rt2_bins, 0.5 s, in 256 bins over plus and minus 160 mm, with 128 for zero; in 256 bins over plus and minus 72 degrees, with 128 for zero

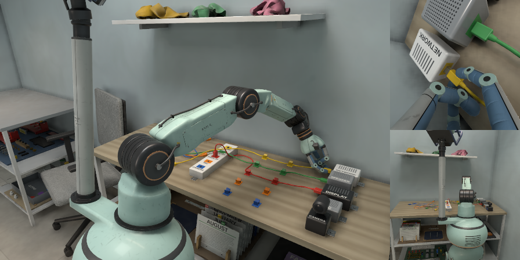R 626 -334 30, -3 -62 -78, -4 78 -62, 20, tips 0 27 99, 13 3 146, -13 3 146. Base. Camera -486 -518 622, 73 57 -37, 60 -80 -3

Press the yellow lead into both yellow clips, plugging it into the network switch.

0 128 123 128 128 128 128 247 128 128 128 128 128 128 128 128 128 128 128 128
